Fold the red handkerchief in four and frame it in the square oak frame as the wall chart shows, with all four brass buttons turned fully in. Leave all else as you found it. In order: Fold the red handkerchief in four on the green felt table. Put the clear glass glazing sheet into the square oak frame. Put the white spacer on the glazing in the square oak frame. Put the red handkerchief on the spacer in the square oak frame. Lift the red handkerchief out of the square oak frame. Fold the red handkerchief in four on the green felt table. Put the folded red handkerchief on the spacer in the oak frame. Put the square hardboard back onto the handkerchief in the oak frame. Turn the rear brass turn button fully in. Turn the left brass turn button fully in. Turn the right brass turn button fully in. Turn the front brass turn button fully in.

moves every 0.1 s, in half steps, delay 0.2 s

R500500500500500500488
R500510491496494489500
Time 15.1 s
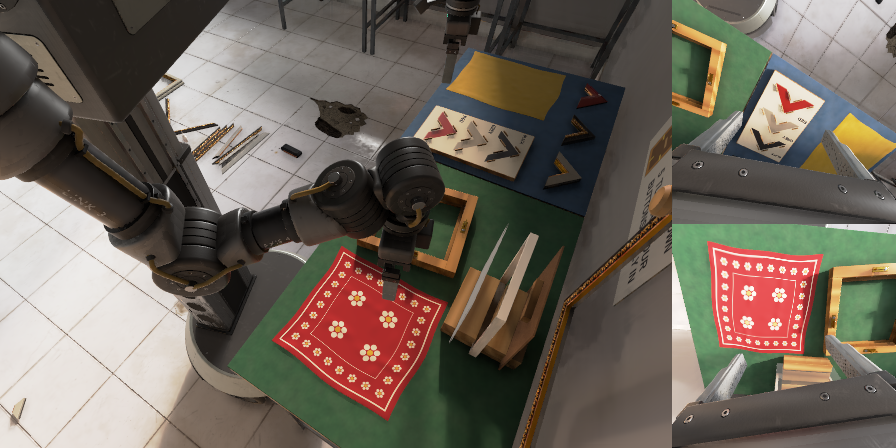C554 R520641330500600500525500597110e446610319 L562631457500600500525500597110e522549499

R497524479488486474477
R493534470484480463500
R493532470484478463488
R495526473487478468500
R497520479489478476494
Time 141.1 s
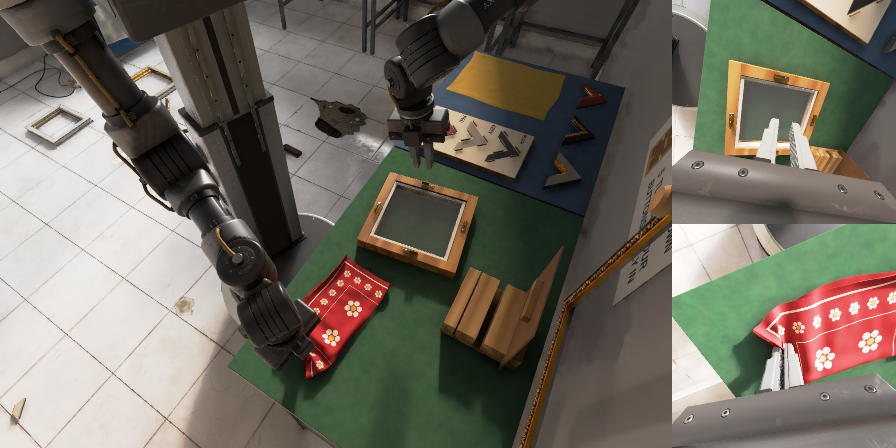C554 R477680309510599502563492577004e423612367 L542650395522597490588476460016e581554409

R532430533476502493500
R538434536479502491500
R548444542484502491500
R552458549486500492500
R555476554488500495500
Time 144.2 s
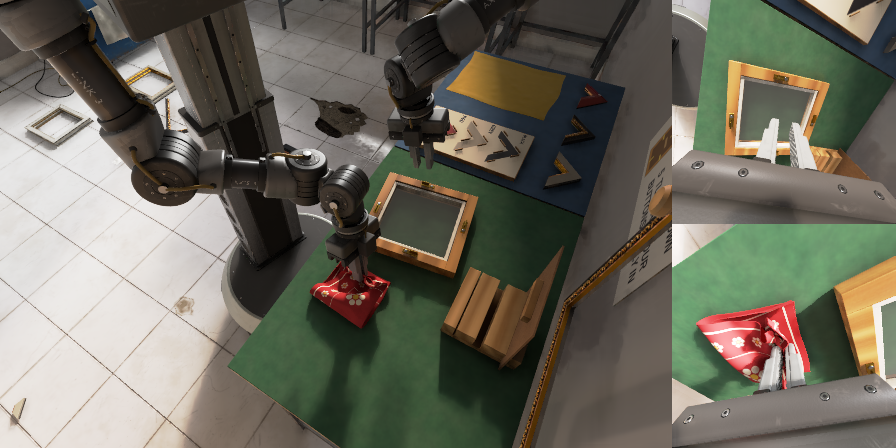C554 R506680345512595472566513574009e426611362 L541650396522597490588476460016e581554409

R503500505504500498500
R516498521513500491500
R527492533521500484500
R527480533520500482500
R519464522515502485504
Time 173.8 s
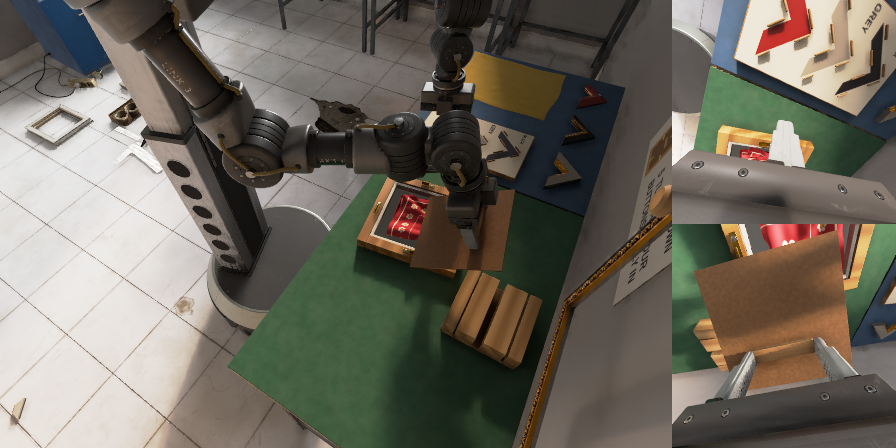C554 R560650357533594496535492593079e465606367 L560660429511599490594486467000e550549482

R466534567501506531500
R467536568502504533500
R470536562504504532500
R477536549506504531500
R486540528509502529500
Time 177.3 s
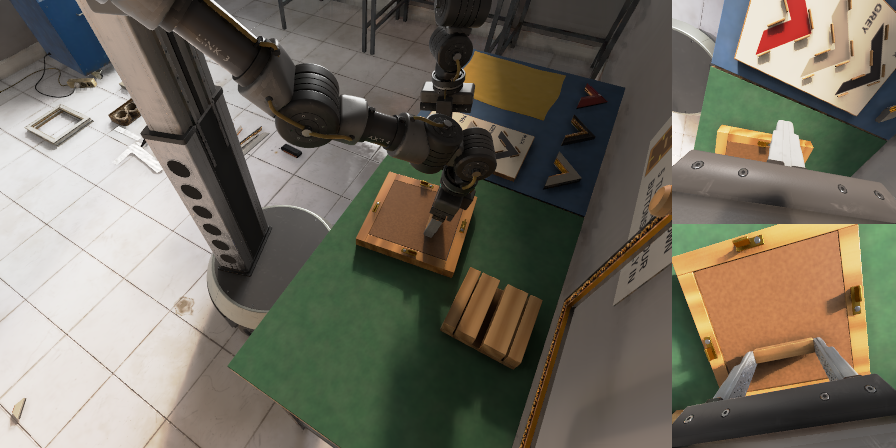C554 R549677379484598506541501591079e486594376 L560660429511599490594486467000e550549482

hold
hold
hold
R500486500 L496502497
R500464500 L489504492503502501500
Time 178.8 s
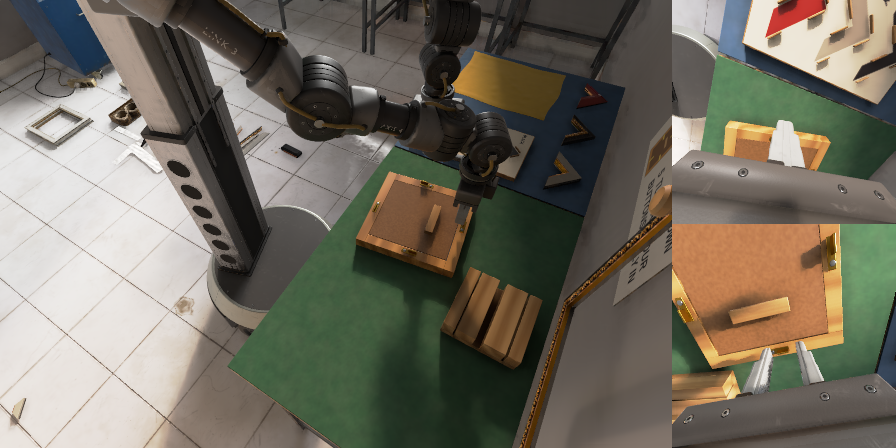C554 R565672378503600498541500591023e491590376 L552664422510599494591489461000e546553471

R531502499496500489500 L489506488
L493502495
hold
R500498500
hold
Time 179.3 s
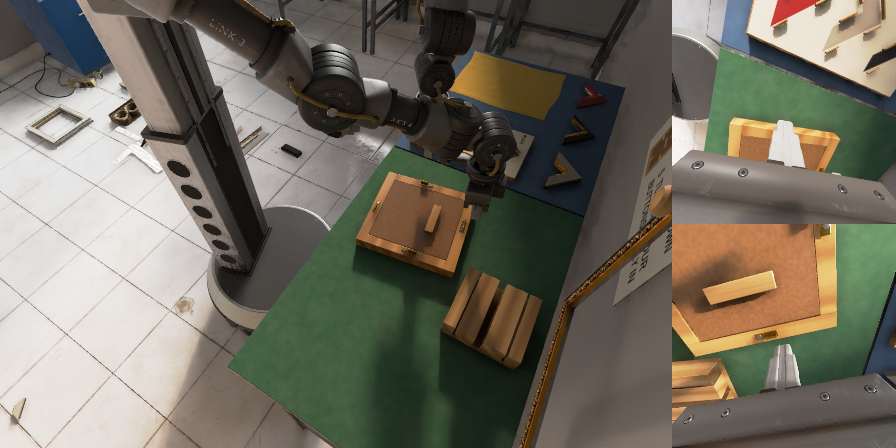C554 R571673378511599495541500591000e494586376 L550665420510599495591489459000e544554468

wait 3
L500500500
hold
hold
R498518501
R495532503
R481524506
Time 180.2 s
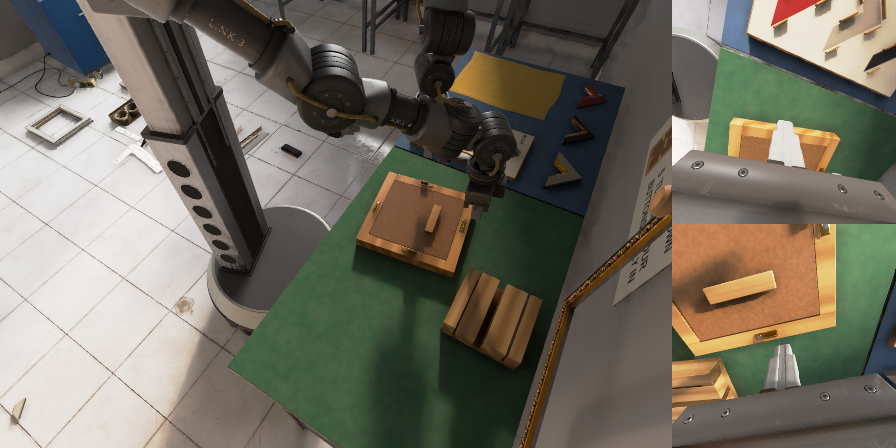C554 R571674378511599495541500591000e495585376 L550665420510599495591489459000e544554469

R469508506
R461502499 L500500500
R466498491
R474500485
R484502484
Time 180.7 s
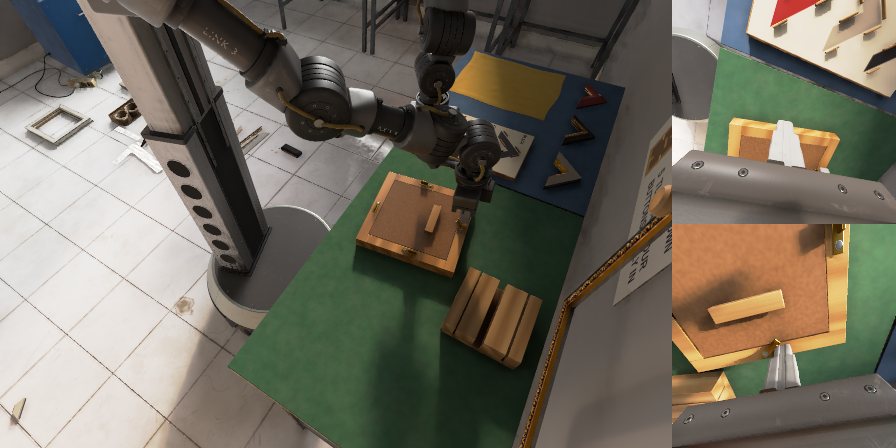C554 R564677378511599495541500591000e487593376 L550665420510599495591489459000e544554468

R494502489
R498498496
R501482502
R496470502
R474476482501500502500
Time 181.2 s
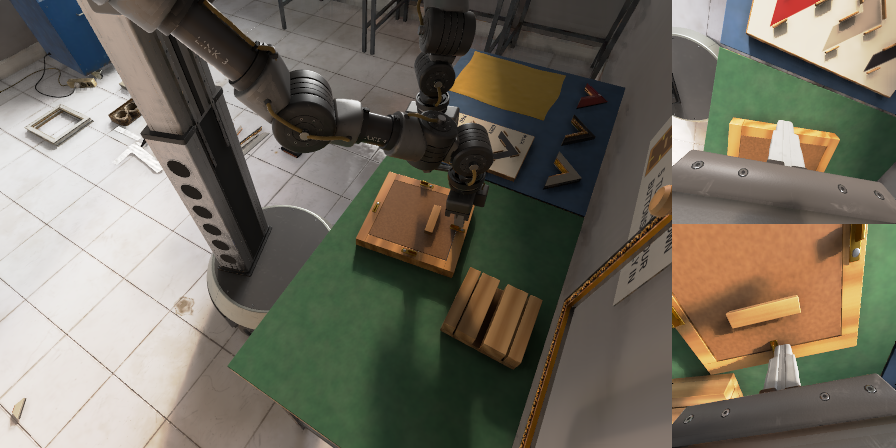C554 R563676376511599495541500591000e483596375 L550665420509599495591489459000e544554468

R449492457500500504500 L499500498
R434500442501500506500 L494508489501502502500
R433500439503500505500 L488518482502502504500
R431500440504500507500 L485524476503500505500
R432502442504500507500 L486524478e476532477
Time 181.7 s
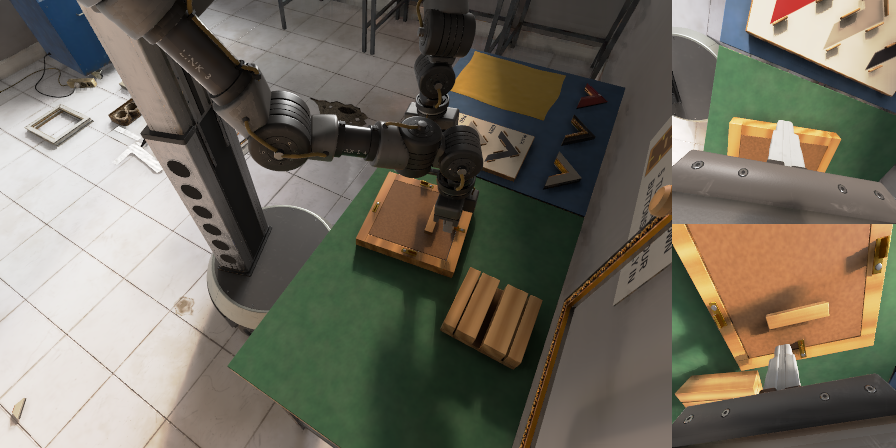C554 R551672366508600496541500591000e470604370 L549667418508600496590491458000e543556466

R433502443501500506500 L486524478502500504500e475532475
R436504446501500506500 L488526482502500504500
R460516465 L491530484
R485530490 L496534489
R503526519 L495526482e472532481
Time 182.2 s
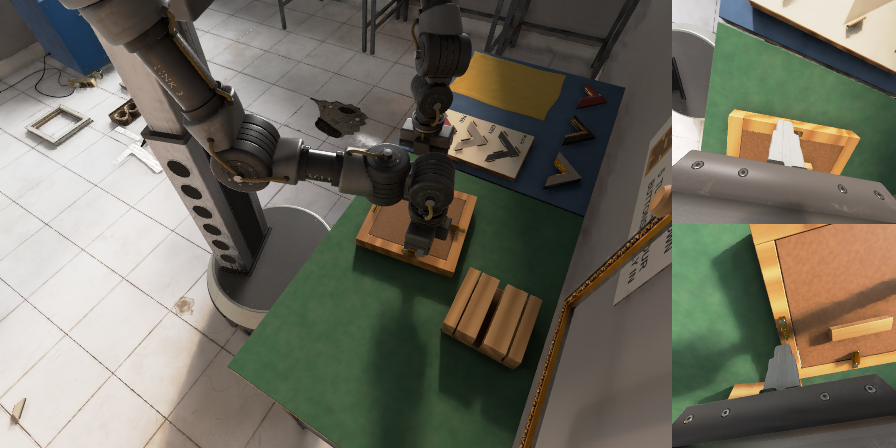C554 R536674353504600498541500591000e458609366 L546674413505600497591494459000e537563460

R508510532 L496510472500500500500e472522474
R502500538 L500500466
R490498533 L507500467
R482500526 L513500474
R484500516 L515498482
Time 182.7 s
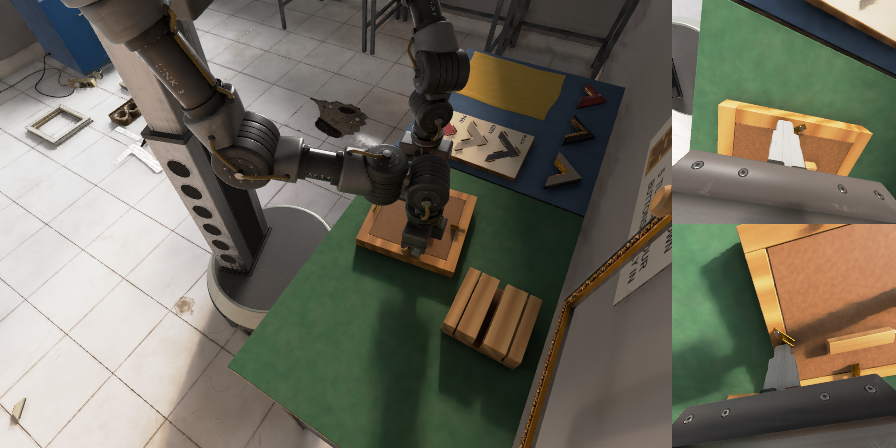C554 R536677360503600498541500591000e458609368 L546677406505600498591495459000e530567453

R488500507 L513500495
R496498500 L504498500500500500500e499506503
R502484499 L499484503
R502472504 L496468509
R484474525 L496454530497500495500
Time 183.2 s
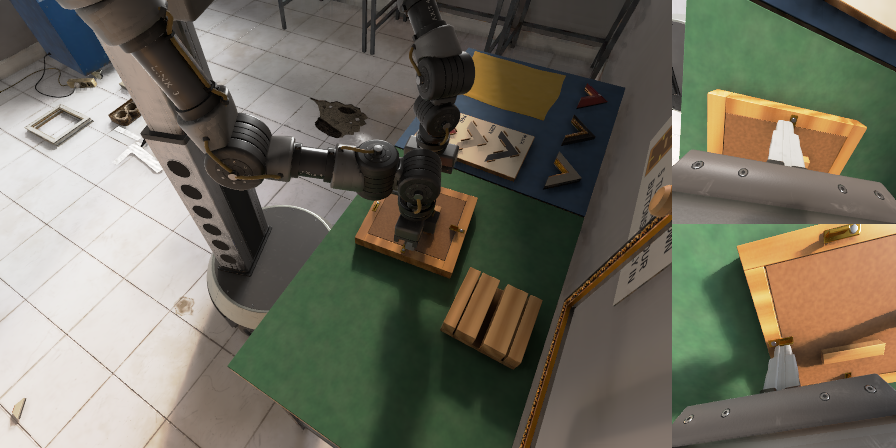C554 R534676361503600498541500591000e455610369 L548676404505600498591495459000e528568451

R459490550 L499446557495500491517
R443498567 L501440572494500489500
R440500569 L501438572494500489540
R441500567 L499436569495500487538
R441502564 L497434565495500487540
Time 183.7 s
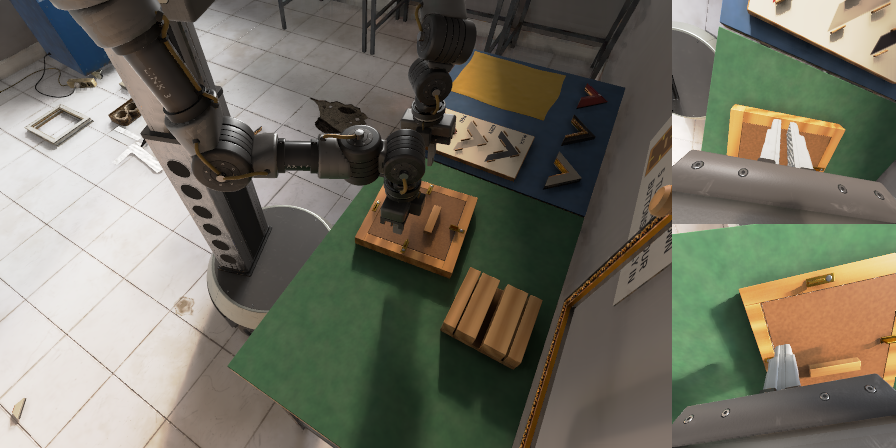C554 R526672371503600498541500591000e448612370 L547664415511599495590488459018e541561467

R442500566 L496432564496498489540e532454576
R445504562 L497438561495500491526
R465516540 L500460541496500493500
R492530514
R517524498
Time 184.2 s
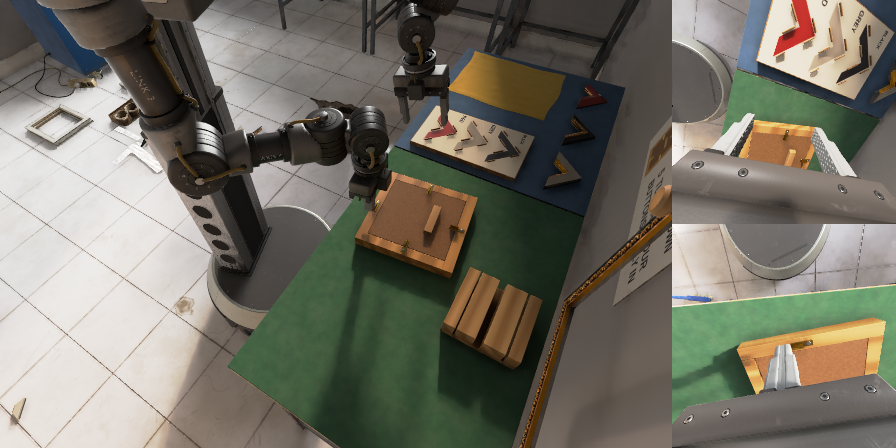C554 R511674388503600498541501591000e435614370 L547647432522597489588475460080e550550490

R533510493 L501502497
R538500498
R533500510
R523500517
R517498518
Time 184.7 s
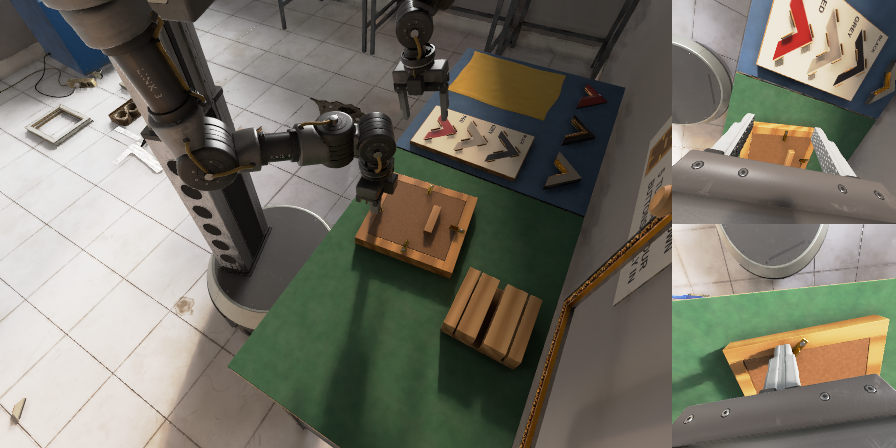C554 R517677388503600498541500591000e441613373 L547647432522597490588475460080e550550490

R507498512
R500496504
R498484496
R499466489
R503444471497500490500
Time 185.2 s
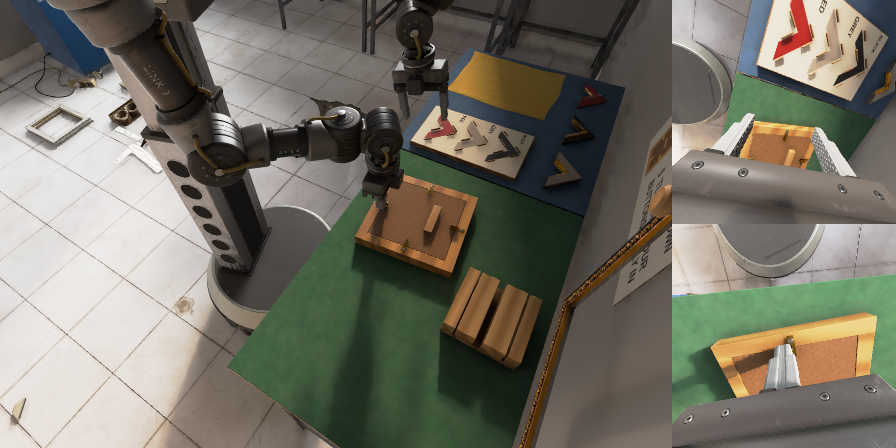C554 R519676390503600498541500591000e443613373 L547647432522597490588476460080e550550490

R504426457492500481537
R502414453488500474500
R500406462487500473540
R495404473487500473540
R493408483487500473540
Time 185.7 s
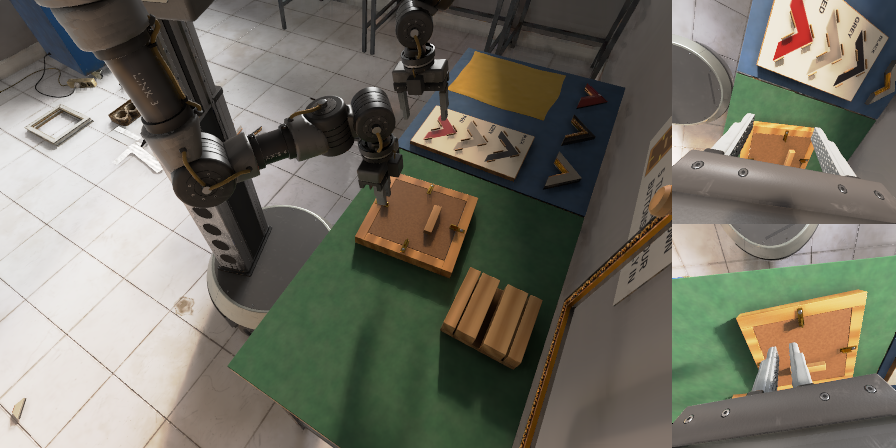C554 R520657381519598491541500591031e439612356 L547647432522597490588475460080e550550490

R494440489493500483535
hold
R498498501500500500500
hold
R500498500
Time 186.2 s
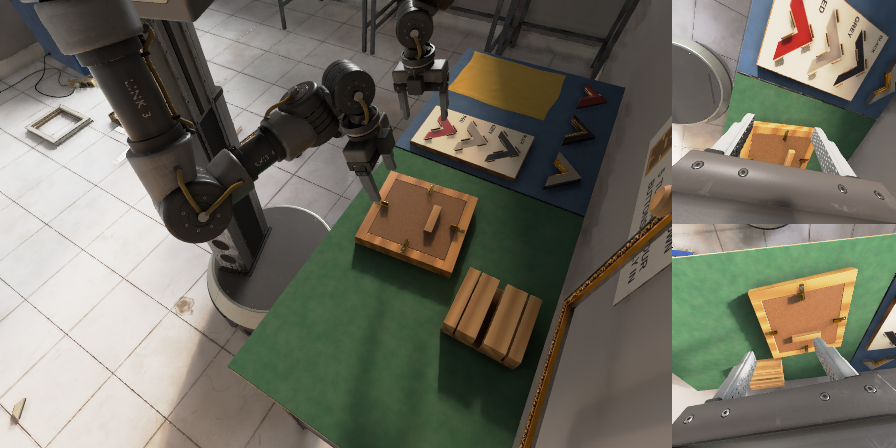C554 R519644379531594486541500591080e442608340 L547647432522597490588476460080e550550490

hold
hold
hold
hold
hold
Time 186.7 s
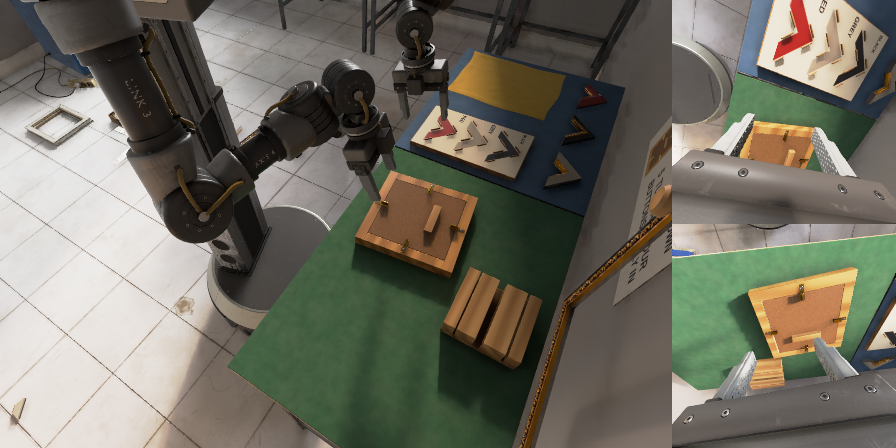C554 R519644379531594486541500591080e442608340 L547647432522597490588475460080e550550490

hold
hold
hold
hold
R500500500
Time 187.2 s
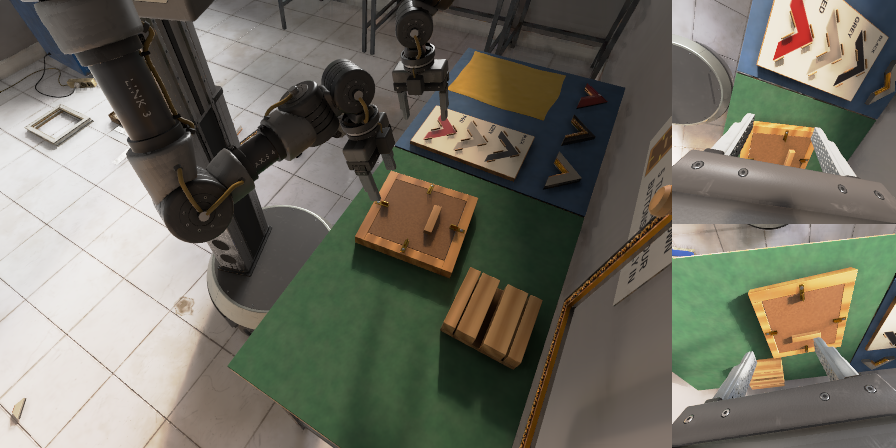C554 R519644379531594486541500591080e442608340 L547647432522597490588475460080e550550490

done
